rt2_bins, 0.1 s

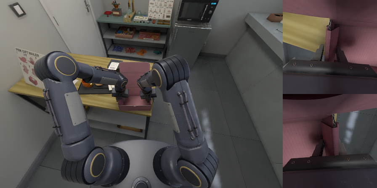R 471 -71 28, 0 -25 -97, 1 -97 25, 35. L 468 158 43, 0 15 -99, 0 -99 -15, 35. Base. Head 0 54. Camera 45 1 716, 58 0 -81, 0 -100 0

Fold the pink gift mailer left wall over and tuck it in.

0 128 128 128 128 128 128 174 128 128 127 130 128 128 173 128 128 128 128 128
